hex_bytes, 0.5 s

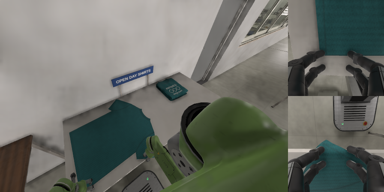R 56 851 195, 0 100 0, -82 0 -57, 47, tips 18 -32 147, 18 31 147, -18 31 147, -18 -32 147. L -370 851 -5, 0 100 0, 82 0 57, 48, tips 18 32 146, 18 -32 146, -18 -32 146, -18 31 146. Base. Head -34 46. Camera 1679, 0 72 70, 100 0 0

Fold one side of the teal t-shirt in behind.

8058018AA8008008009ED8008008008008008008008008008008008007FF8058A68008008009E1800800800800800800800800800800800800800800800800800
